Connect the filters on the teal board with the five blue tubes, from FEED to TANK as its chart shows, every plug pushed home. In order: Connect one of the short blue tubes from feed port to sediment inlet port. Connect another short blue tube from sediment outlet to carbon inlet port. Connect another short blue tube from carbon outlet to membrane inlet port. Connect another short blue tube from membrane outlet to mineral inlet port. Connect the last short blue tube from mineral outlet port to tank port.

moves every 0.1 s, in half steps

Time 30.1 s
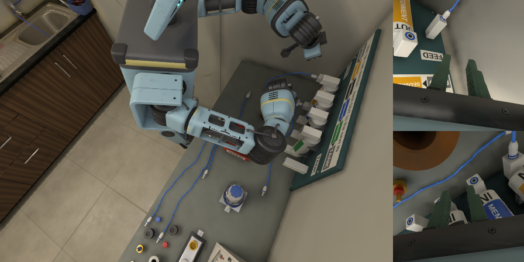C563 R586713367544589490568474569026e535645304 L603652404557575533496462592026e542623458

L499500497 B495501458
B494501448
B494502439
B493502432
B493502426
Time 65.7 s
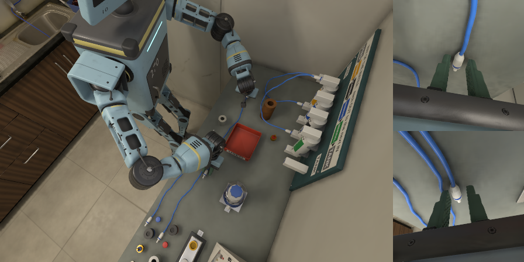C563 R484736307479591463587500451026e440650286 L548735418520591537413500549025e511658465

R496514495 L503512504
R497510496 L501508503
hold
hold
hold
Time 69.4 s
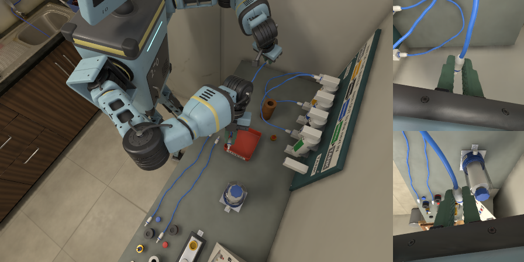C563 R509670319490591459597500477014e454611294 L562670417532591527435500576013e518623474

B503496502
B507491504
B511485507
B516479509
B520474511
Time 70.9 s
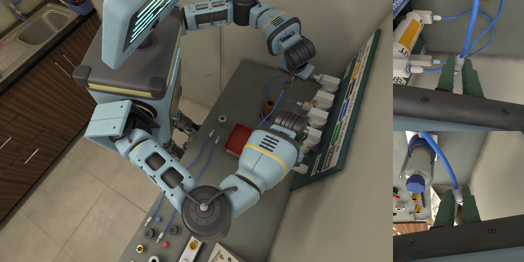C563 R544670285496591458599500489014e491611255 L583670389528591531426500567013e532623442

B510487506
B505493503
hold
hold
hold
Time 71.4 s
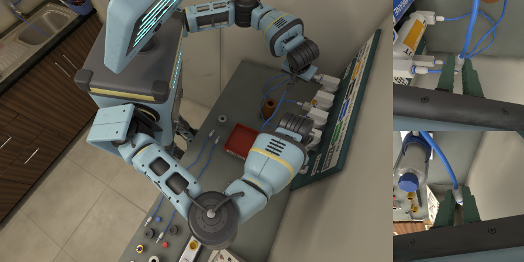C563 R546670284496591458600500490014e495611251 L584670388528591531425500566013e534623439

hold
hold
hold
hold
hold
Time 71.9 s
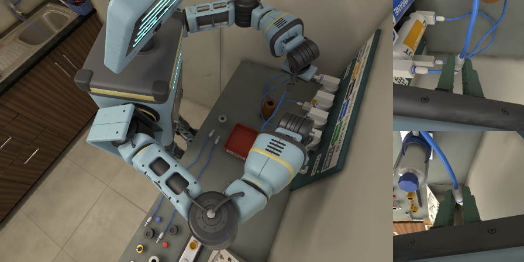C563 R546670284496591458600500490014e494611251 L585670388528591531425500566013e534623439

R509502522500494500500 L495510504500506500500
R517504545500488500500 L491520509500516500500
R522504558500480500500 L487524516500526500500
R519500559500474500500 L485522515499534502500
R514502552500468500500 L487518511499538502500
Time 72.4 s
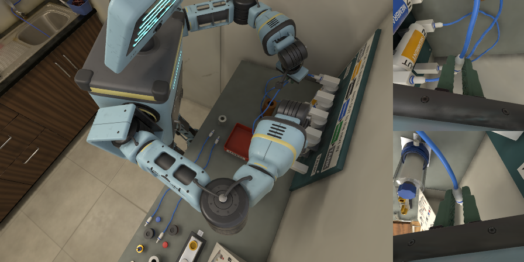C563 R550670296503590457600500507014e500611258 L582675391534591525441500581013e533625447

R512504547500466500500 L491514504500538500500
R510504546501466498500e514492521 L495512502500538500500
R513502549501464498500 L500510500499538502500
R515500553500462500500 L502510501499538502500e492498529
R517500558500462500500 L501508498500536500500
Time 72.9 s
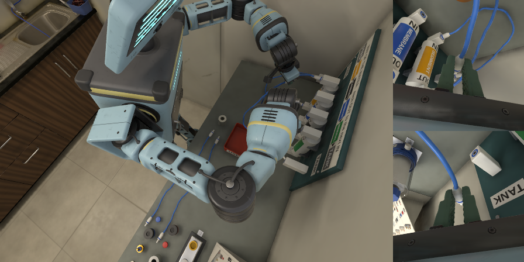C563 R553671310517590461592500540014e504610264 L581678391540591511473500596013e531627456

R521500565500464500500 L498510499500538500500
R525502569500464500500 L497516501500538500500
R531500579500464500500 L496516503498538499500
R535500584500466500500 L491520504499538502500
R540498588500470500500e526498567 L487526507499538502500
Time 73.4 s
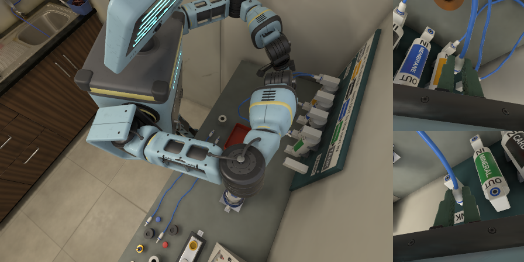C563 R561671330528591468574500567014e511611277 L580682392542591496509500600013e528629464

R545498591501472498500e525498574 L485530508500536500500
R551500594501472498500e524504580 L482534513500538500500
R552506590500474500500e523514582 L480542517500538500500
R556506583500478500500e517516581 L481544515500536500500
R554514571501480498500e513520574 L485548512499532502500
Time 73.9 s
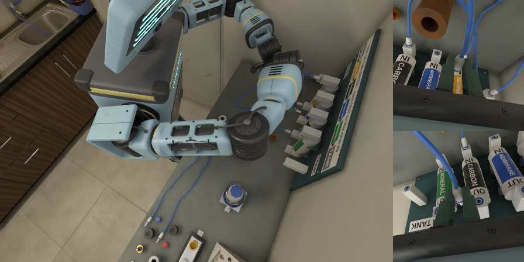C563 R575673354534591476556501583014e517613299 L575693395538591483542500591013e523634474

R544518545501486498500 L495542504500524500500
R534522522501490498500 L503538499500516500500
R520514506 L504522497
L501506498
R500500500500500500500 L500498500500500500500
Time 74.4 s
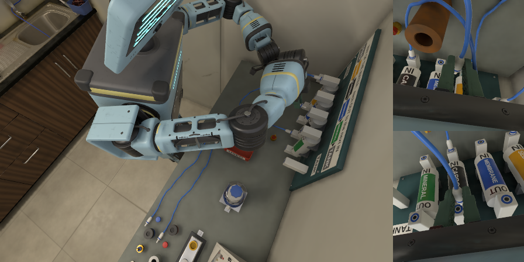C563 R581676359537590479551500586014e518617306 L576699395536591479551500586013e522637476

hold
L500500500
hold
R499500497
R500500487 L500500500
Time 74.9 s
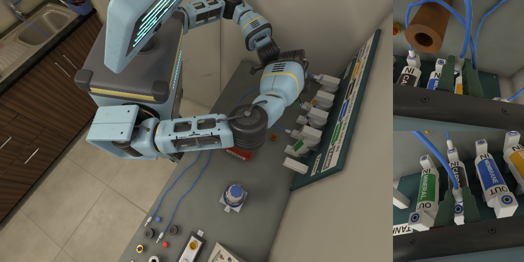C563 R581676359537591479551500586014e518617306 L575699396536591479551500586013e522637476

R504500479501500503500
R507500479
R510500485
R512500490
R513500493
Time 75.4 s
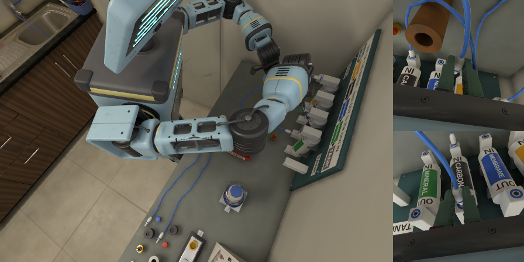C563 R583676354535591479551500586014e518617304 L576699396536591479551500586013e522637476

R513500493
R514500491
R511502492
R511502492
hold
hold
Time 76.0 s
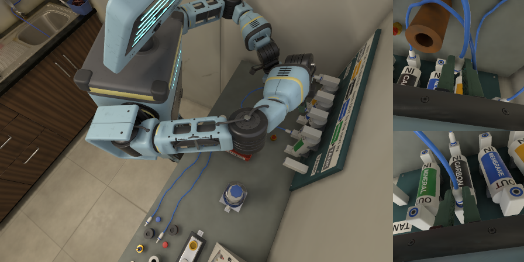C563 R584676354535591479551500586014e518618304 L575699396536591479551500586013e522637476

R516502486
R524502479
R527502474
R532502469
R536502465
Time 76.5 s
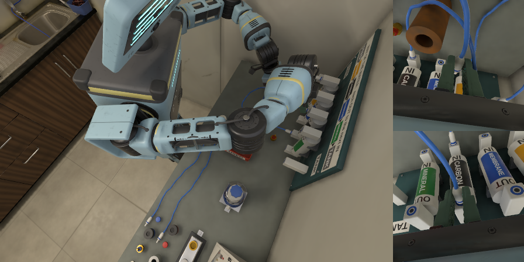C563 R585676353533592481549500587014e518618304 L575699396537590478551500586013e522637476

R540502462
R540502462
R537502463
R526502475
R516502486
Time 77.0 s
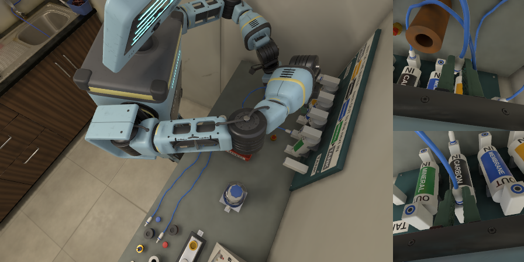C563 R586676353534592481550500587014e519619304 L575699396537591478551500586013e522637476

R508502493
R501502498e499490502
R500502500
hold
hold
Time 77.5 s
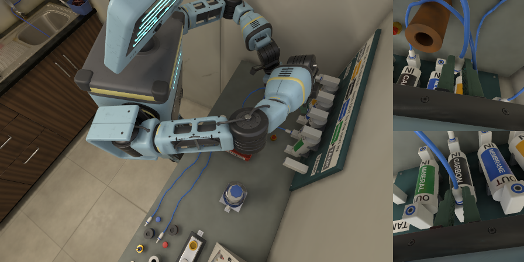C563 R586676353536591479551500586014e519617304 L576699395536591479551500586013e522637475

R501500498500500500512
hold
R500500500
hold
R496488503 L500498496500504500500
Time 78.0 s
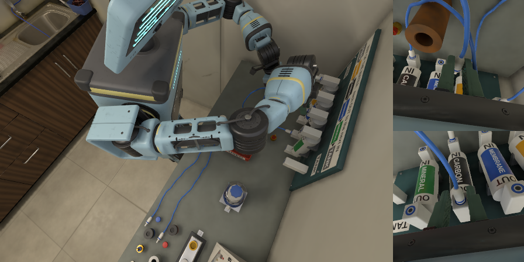C563 R586676353536591479551500586026e518617304 L576699395536591479551500586013e522637476

R490468506 L502496488501510503500
R484442510 L504494475503516504500
R478424511 L504492466504524505500e517486471
R476420512 L509494462504528505500
R475432509 L514498460504532505500
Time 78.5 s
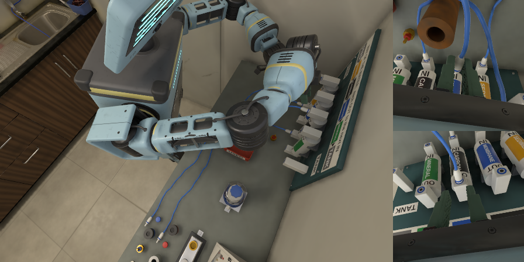C563 R581659355536591479551500586026e517609304 L577698388528593475567500574013e525635470

R475460505 L519506458503534504500
R474490498 L529510457501536503500
R477510493e497494480 L533520458502532501500
R481516493500502500500e498496483 L535530464500528500500
R487514495 L530542473500518500500
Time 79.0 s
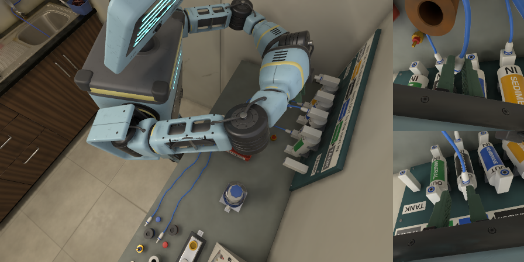C563 R575658355536591479551500586026e516606300 L585703377518593469586501552013e530638457

R492512498 L525558486500504500500
R496502498 L522560491499492497500
R498500499 L518560496501482498500
L515554497501474498500e499520475
L513546496500468500500e499514475
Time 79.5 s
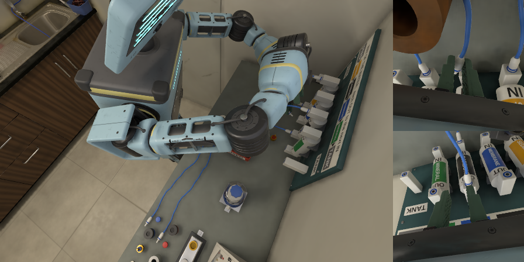C563 R574658354536591479551500586026e516606299 L590718375523593472578500563013e530647448

L511536497500468500500
L508528497500472500500
L505518498500482500500
L503508499500492500500
hold
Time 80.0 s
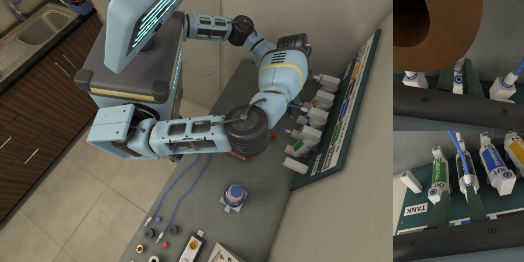C563 R574658354536591479551500586026e516606299 L592724374527593476565500576013e530649444

hold
hold
L505498498501488498500
L511498497501476498500
L514498494500476500500
L514500494498480499500
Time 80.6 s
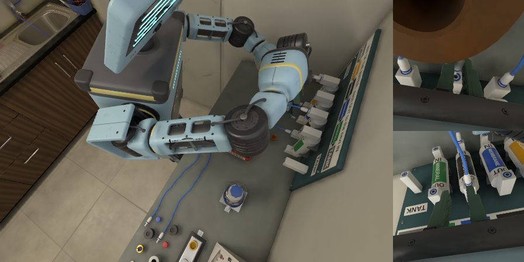C563 R574658354536591479551500586026e516606299 L594724374530593480555500584013e530649441

L511500497
L506500497
L507500495500500500500
L511500492
L514500491
